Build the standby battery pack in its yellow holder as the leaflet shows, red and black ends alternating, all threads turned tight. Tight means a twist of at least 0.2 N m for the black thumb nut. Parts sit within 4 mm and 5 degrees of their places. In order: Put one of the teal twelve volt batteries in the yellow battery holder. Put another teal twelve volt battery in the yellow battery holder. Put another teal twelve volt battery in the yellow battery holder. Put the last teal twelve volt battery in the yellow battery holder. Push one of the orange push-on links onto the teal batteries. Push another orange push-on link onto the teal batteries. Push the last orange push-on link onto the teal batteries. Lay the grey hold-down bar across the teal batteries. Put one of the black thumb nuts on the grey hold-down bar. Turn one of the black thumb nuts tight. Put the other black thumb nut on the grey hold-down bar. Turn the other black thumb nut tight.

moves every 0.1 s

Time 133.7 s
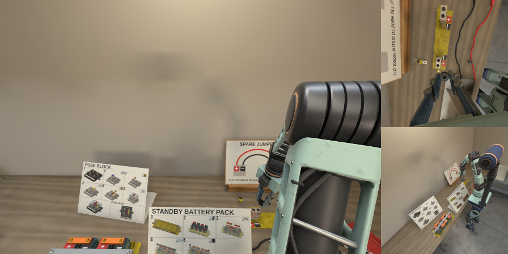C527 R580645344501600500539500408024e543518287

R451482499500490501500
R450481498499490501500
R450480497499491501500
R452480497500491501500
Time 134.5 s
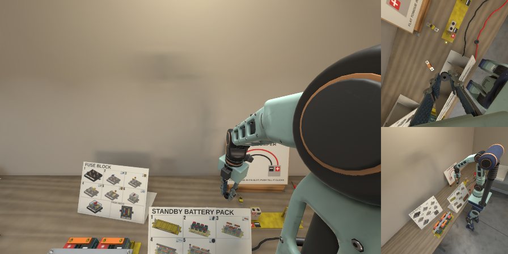C527 R536628341501600501565501424024e532511265

R449486490499489500500
R449488488500489500500
R450491486500489501500
R450494485500489501500
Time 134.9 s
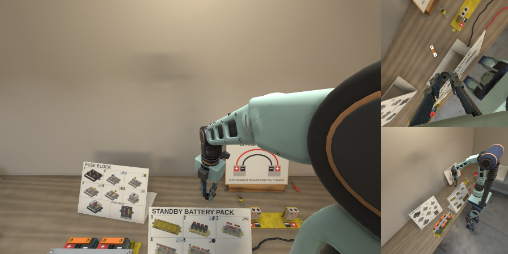C527 R513622335501600501577500436024e530510259

R450497484499489501500
R450498483499488501500
R451499482499488501500
R451500481499489501500
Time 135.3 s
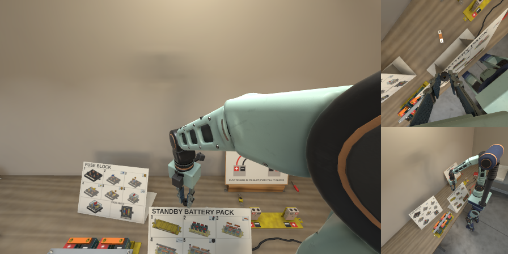C527 R493621329501600501586500449024e528510259

R450500481500489501500
R450500481500489501500
R451500481499489501500
R451500482499488501500
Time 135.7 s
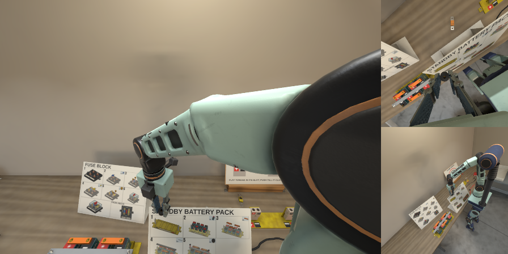C527 R468621319501600501594499466024e523511263

R451503481500488501500
R452509481500489501500
R458521483500489501500e475508521
R465533485499489501500
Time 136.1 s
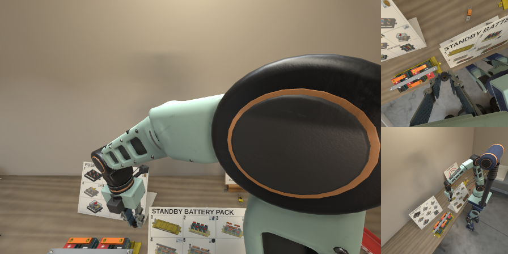C527 R449624312501600501598499481024e514514273

R475543488500490501500
R483548491500492501500
R487551491500492501500
R488551492500492501500
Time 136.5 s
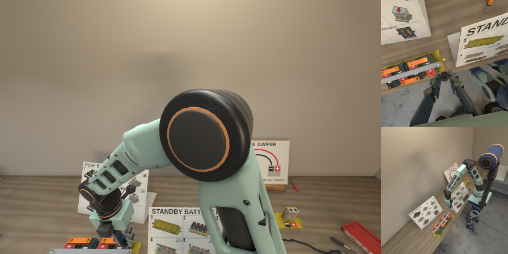C527 R439644307501600500600499496024e502521283

R489547493500493501500
R491540495501494501500
R495527497501496501500
R497516498
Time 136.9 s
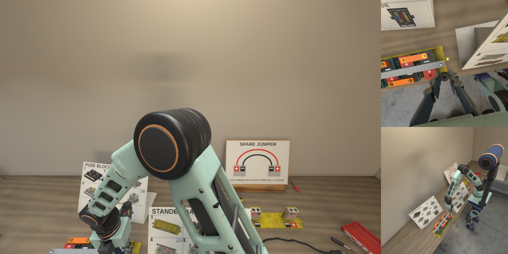C527 R434664303500600500600499507024e491529290

R499508499500499500500
R499505500
hold
hold
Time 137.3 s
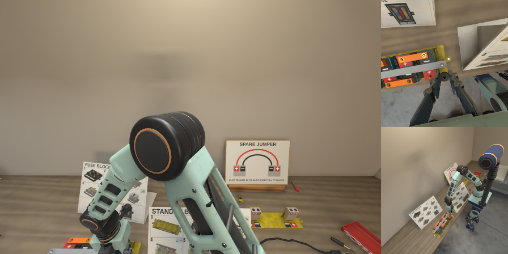C527 R433667303501600500600499508024e489530291

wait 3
R500500501
R500501503
R500501505
R500501506
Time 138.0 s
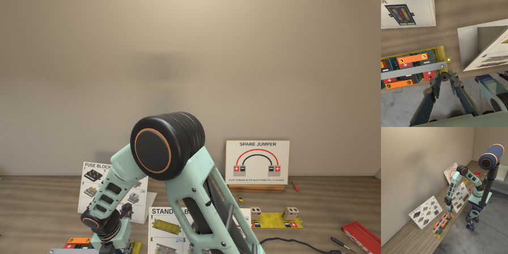C527 R433667304501600500600499508024e489530291

R499500506
R499501506
R499501505
R500501505
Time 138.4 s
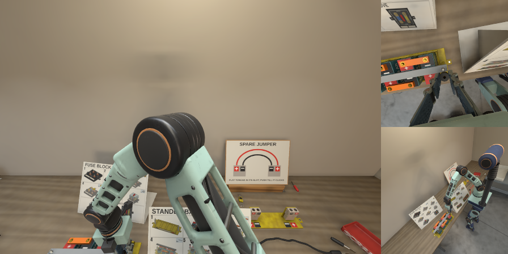C527 R433667307501600500600499508024e489531293

R500500505
R499501506
R499501505
R500502505
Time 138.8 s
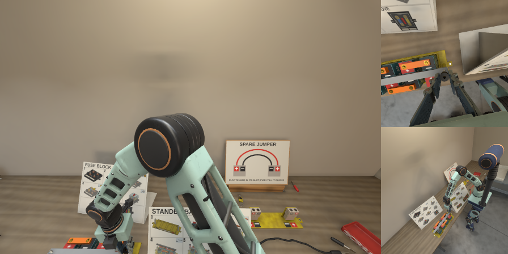C527 R433668309501600500600499508024e489532294

R500503503
R500505501
R500505500
R500505500
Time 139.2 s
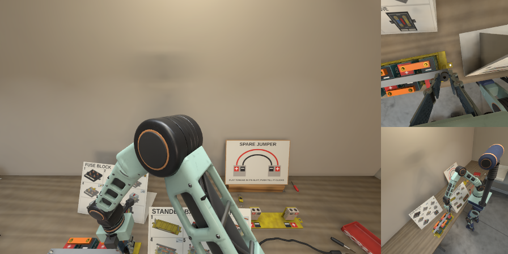C527 R433670310501600500600499508024e489533295

R500506500
R500506500
R500505500e496502498
R500500500
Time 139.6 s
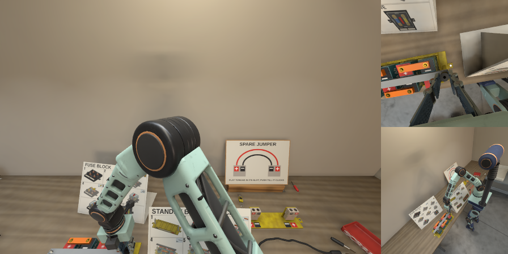C527 R433671310500600500600500508024e487534295

hold
hold
hold
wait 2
R500500500500512500500
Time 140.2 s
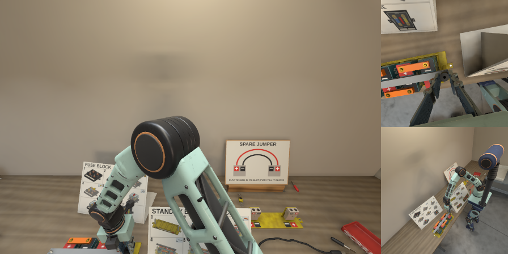C527 R433671310500600500600500508024e487534295

R501500500500526500500
R501500499500537500500
R501500499500547500500
R501500499500550500500
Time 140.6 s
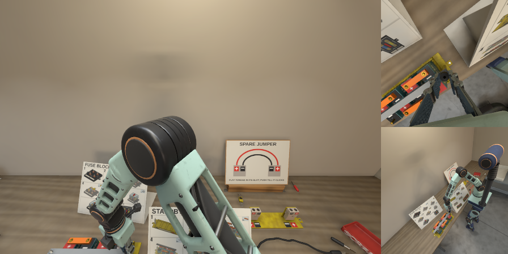C527 R433671310500600500593500464024e485533290

R501500499500551500500
R500500499500551500500
R500501499500551499500
R500501499500552499500
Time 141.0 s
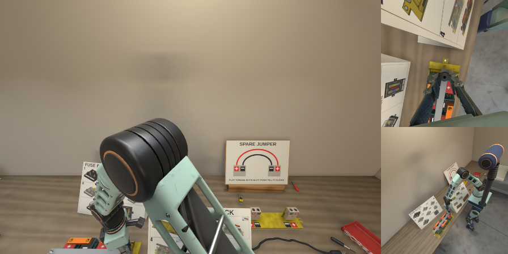C527 R433671310500600500531500405024e481532284

R500501499500551500500
R500501498500551500500
R500501498500552500500
R500501498500552500500
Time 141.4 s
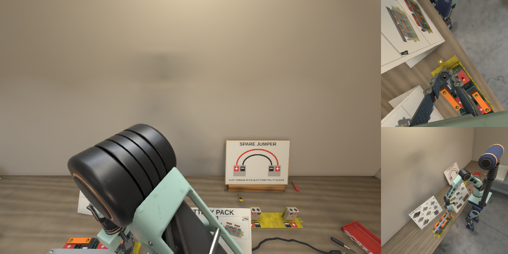C527 R433671310500600501453500412024e478532277

R500501498499551500500e489503483
R500501498499551500500
R499501498500551499500
R499501498499551499500
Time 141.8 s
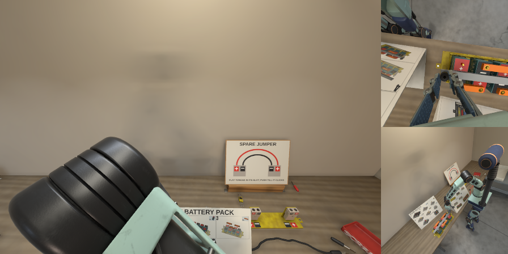C527 R433671310500600501405500470024e473533270

R499501498499552500500
R499501498500551500500
R499501498500550500500
R499501499500550500500
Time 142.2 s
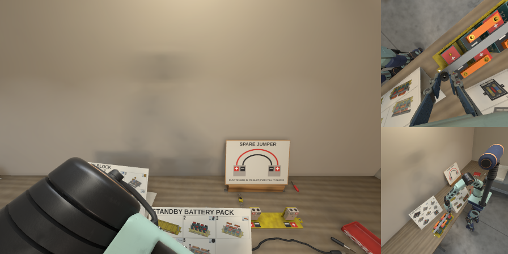C527 R433671310500600500412500547024e470535263

R499501499499552499500e488509482
R499501499499552499500
R499502499500551500500
R499502499500551500500
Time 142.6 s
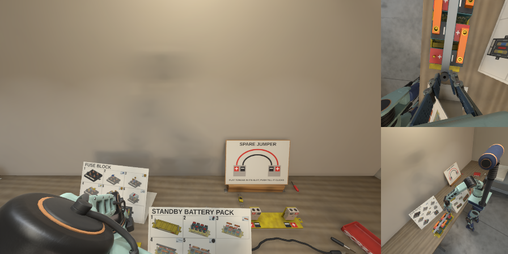C527 R433671310500600500471500596024e465539256

R499502499500552499500e488513482
R499502499500551499500
R499502499499549500500
R499502499499541500500e491512487
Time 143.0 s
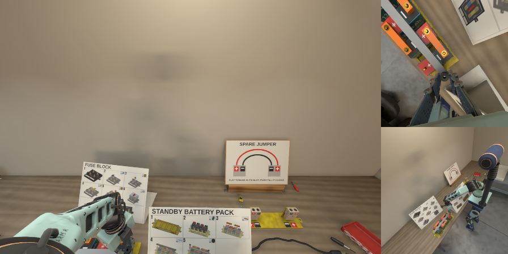C527 R433671310500600500548500588024e461544249

R499502499500530500510
R499502499500517500508
hold
hold
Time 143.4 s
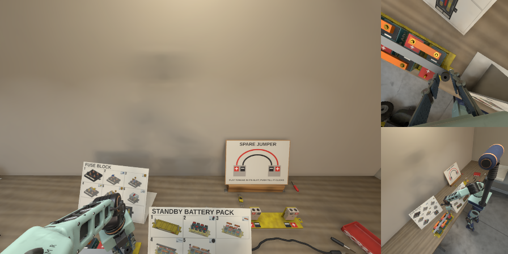C527 R432672310500600500571500570032e459546246

R501500500500498500500
R501500500500488500500
R501500500500475500500
R501500500500461500500
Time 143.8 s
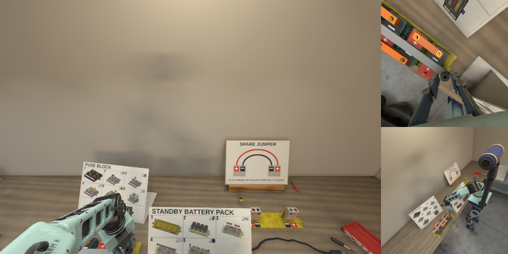C527 R433672310500600500556500583032e460545248

R501499500500451500500
R500499500500448500500
R500500500500448500500e508491514
R500500500500448501500
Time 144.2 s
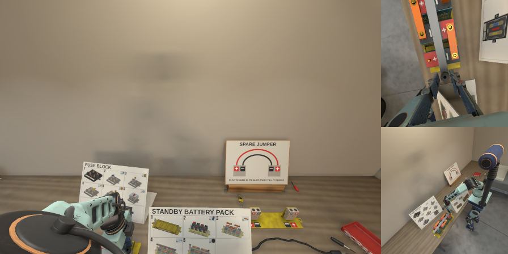C527 R433672310500600500493500600032e464540255

R500500500500447501500
R500499500500447500500
R500500499500447500500
R500500500500448500500
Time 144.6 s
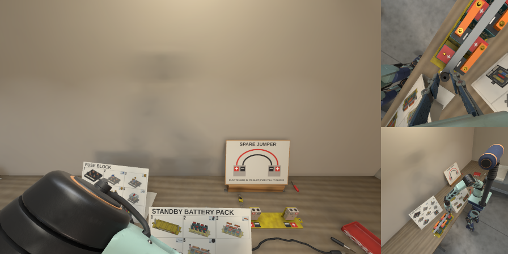C527 R433672310500600500423500564032e469536263

R500500500500448500500
R500499500500447501500
R500499500500447501500e509495514
R500500500500448500500
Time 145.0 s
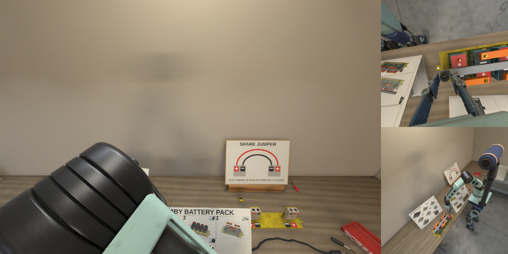C527 R433672310500600500401500489032e473534269

R500500500500447500500
R500500501500448500500
R501500500500449500500
R500500500500448500500
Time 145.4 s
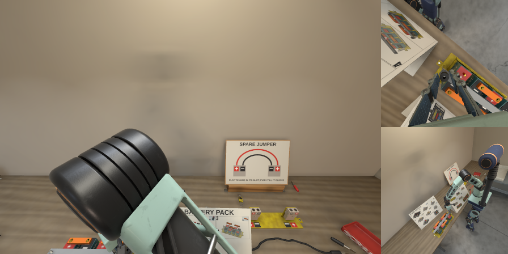C527 R433672310500600500448500415032e477533277

R500500500500448500500
R500500500500447500500
R500500500500447500500
R500500500500447500500
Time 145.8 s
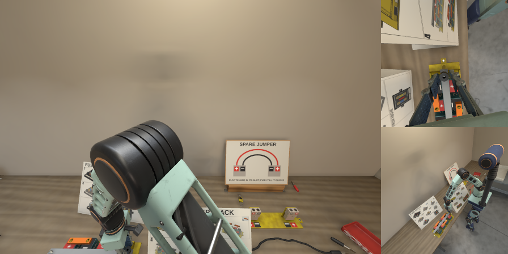C527 R433672310500600500516500401032e481532284

R500500500500448500500e508501514
R500500500500448500500
R500500500499449500500
R501500500499448500500
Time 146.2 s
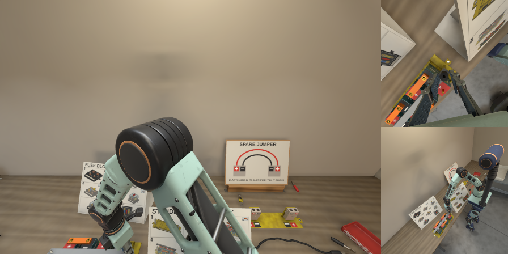C527 R433672310500600500587500451032e485533291

R501500500500447500500e509502514
R500500500500447500500
R500500500500449500500
R500500501500448501500
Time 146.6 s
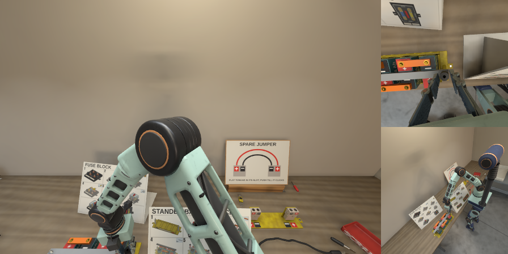C527 R433672310501600500596499529032e489535298

R500500500500447500500
R500500500500448500500e508507515
R500500500499449500500
R501500500499458500500
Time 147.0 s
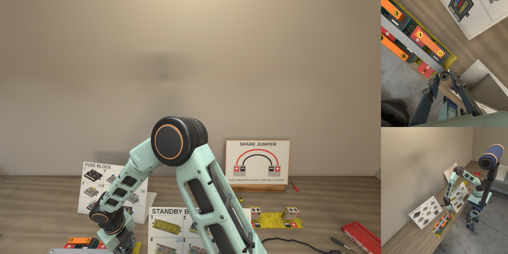C527 R433672310500600501554499584032e493537305

R500501500500469500478
R500501500500483500500
R500500500500494500500
hold
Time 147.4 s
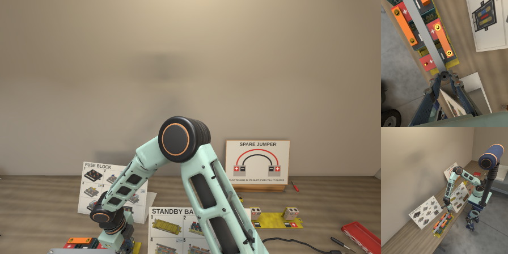C527 R433672310500600500517500599024e495539308

hold
hold
R500500500500513500500
R500500500500527500500
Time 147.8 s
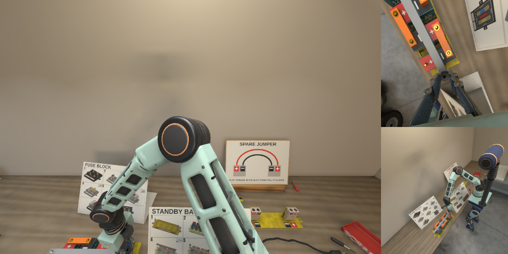C527 R433672310500600500520500598024e494539307

R500500500500539500500
R500500500500548500500
R500500500500551500500
R500500500500552500500
